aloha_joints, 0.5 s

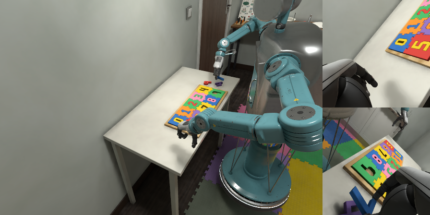R joints 65 89 -83 123 111 -42 -63, 344 -304 66, 0 2 -100, 22 98 2, 18, tips 15 23 125, 15 69 125, 6 44 72. L joints 50 97 -62 124 80 -31 2, 412 379 107, 0 1 -100, -88 48 0, 42, tips 15 -8 124, 15 -86 126, 6 -44 74. Torso joints 235. Base. Camera 285 982 766, 29 -74 -61, -95 -31 -7
[0.868, 1.697, -1.084, 2.157, 1.399, -0.536, 0.028, 0.43, 0.015, -0.008, 0.124, 0.015, -0.086, 0.126, 0.006, -0.044, 0.074, 1.138, 1.558, -1.442, 2.138, 1.929, -0.733, -1.104, 0.19, 0.015, 0.023, 0.125, 0.015, 0.069, 0.125, 0.006, 0.044, 0.072, 0.235, 0.000, 0.000, 0.000]

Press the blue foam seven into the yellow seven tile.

[0.867, 1.695, -1.086, 2.155, 1.397, -0.534, 0.028, 0.43, 0.015, -0.008, 0.124, 0.015, -0.086, 0.126, 0.006, -0.044, 0.074, 1.260, 1.163, -1.533, 2.253, 1.337, -0.718, -0.310, 0.16, 0.015, 0.025, 0.124, 0.015, 0.068, 0.126, 0.006, 0.044, 0.072, 0.236, 0.000, 0.000, 0.000]
